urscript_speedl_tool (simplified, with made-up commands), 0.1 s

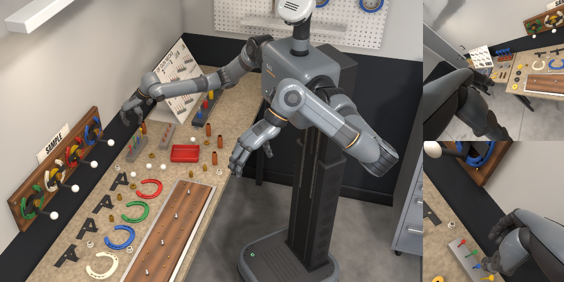R -394 1275 1743, 1 100 1, -100 1 -2, 35, tips 17 19 124, 26 71 125, 6 71 125, -13 40 67. L 84 887 1016, 0 100 0, 89 0 45, 96, tips 17 13 122, 29 -106 123, 6 -107 125, -18 -107 121. Base. Camera 2318, -2 63 78, 100 3 0

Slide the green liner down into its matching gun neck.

right: speedl(in_tool([0.004, 0.005, 0.063, 0.00, 0.00, 0.00]), a=5)
right: rq_move(196)
right: set_thumb([0.000, 0.026, 0.000])
right: set_index([-0.004, -0.040, 0.001])
right: set_middle([0.000, -0.038, 0.001])
right: set_ring([0.000, 0.000, 0.000])
left: speedl(in_tool([0.000, 0.000, 0.000, 0.00, 0.00, 0.00]), a=5)
left: rq_move(0)
left: set_thumb([0.000, 0.000, 0.000])
left: set_index([0.000, 0.000, 0.000])
left: set_middle([0.000, 0.000, 0.000])
left: set_ring([0.000, 0.000, 0.000])
set_base([0.000, 0.000, 0.00])
